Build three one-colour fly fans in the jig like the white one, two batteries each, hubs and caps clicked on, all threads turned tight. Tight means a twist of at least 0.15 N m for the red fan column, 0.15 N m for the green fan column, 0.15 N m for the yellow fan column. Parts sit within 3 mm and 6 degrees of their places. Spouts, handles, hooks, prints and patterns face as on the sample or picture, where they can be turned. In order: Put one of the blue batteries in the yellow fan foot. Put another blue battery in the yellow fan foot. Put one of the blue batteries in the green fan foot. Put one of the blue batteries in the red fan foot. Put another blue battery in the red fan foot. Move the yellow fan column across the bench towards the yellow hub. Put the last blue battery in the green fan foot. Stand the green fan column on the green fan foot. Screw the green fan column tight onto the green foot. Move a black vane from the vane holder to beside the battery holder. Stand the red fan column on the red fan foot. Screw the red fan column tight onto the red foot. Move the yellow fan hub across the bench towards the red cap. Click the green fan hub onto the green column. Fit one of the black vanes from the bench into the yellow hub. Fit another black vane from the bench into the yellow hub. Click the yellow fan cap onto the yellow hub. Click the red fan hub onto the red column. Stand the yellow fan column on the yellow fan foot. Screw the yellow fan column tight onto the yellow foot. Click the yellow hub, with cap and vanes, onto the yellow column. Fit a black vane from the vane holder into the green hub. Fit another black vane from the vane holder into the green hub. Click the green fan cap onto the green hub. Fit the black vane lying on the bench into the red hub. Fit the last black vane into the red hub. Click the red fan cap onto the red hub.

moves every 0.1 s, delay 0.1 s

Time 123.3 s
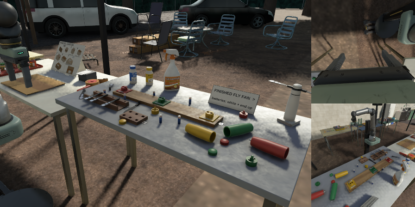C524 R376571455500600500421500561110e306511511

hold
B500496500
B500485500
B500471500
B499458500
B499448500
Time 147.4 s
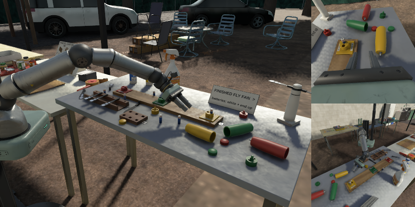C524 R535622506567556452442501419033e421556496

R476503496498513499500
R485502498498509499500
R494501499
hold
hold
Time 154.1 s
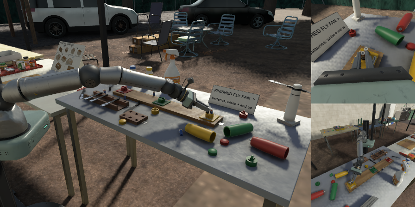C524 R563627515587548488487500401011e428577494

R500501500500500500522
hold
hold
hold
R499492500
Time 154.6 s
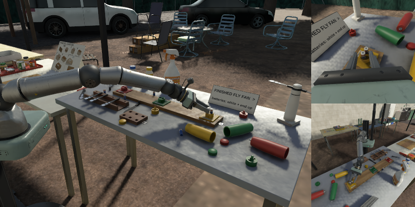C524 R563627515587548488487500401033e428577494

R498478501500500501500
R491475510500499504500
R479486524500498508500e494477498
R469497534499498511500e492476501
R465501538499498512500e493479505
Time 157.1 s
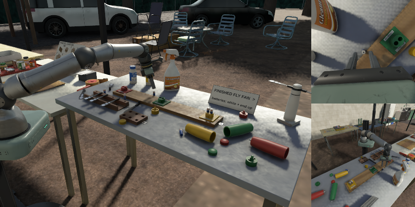C524 R495624587527596504513500401033e417563519

R500511499e504505496
R500521499e505508495
R500524499e504507497
R500520500e502506499
R500511500e502504499
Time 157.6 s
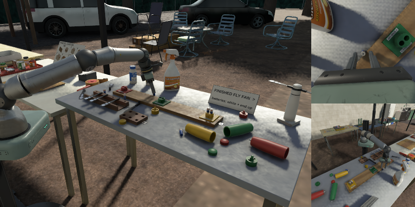C524 R495632587527596504513500401033e419566518

R500504500
hold
hold
R500500500500500499475
hold
hold
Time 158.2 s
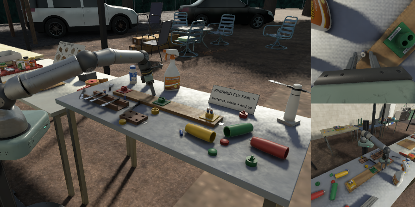C524 R495634587528596504513500401031e419567517

R500500500
R500498499
R502489494500501500497
R505479487500501501497
R510476476500503501504
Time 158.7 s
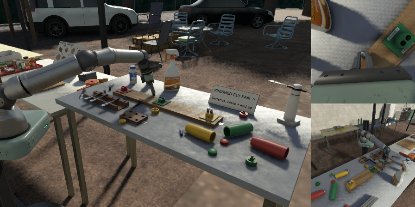C524 R496632586528596504512500401012e419565516

R514477466499505500500
R516477463499505500500
R515479463500505500500
R516484463500505500500
R515492464500504500500
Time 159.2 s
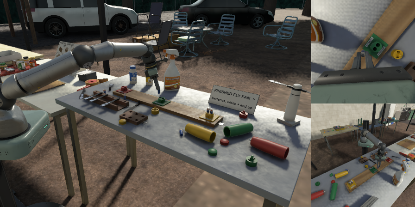C524 R503619569528596501504500400011e420558507

R510503475500503500500
R505511486
R502510496
hold
hold
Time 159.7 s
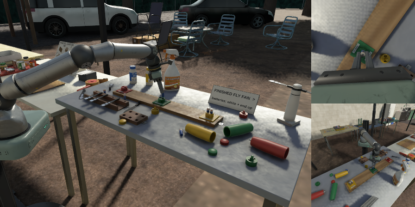C524 R508621557528596500500500400011e421557501

hold
R500504500500500501500
R500507500
R501509500499500501500
R500507500
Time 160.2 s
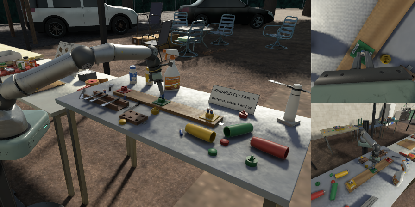C524 R508623557527596500500500400011e421558501

R500505500
hold
hold
R500499500
R500493500
R500492500
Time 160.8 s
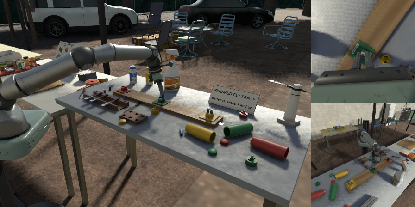C524 R508623557526596499500499400011e422559501

hold
hold
R500503501501500501500e502505498
R500507501e503507498
R500509500
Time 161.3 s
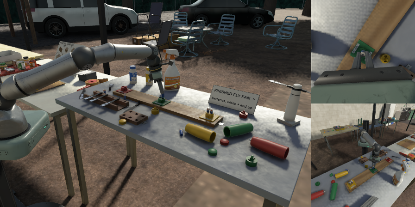C524 R508622557526597500500500400011e422559502

R499507500
hold
R501502500
R500500500
R500500500
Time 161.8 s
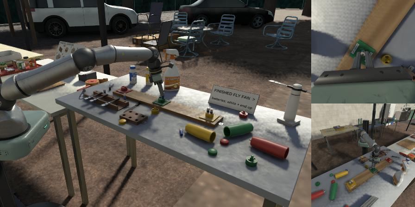C524 R508625557525597500500500400011e422561501

R500501500
R500507500
R500513500
R500510500
hold
R500500500
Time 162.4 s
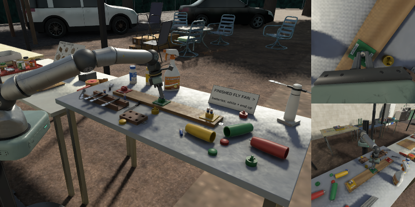C524 R508628557525597500500500400011e423562501

hold
R500500500500500500521
hold
hold
hold
R500497500
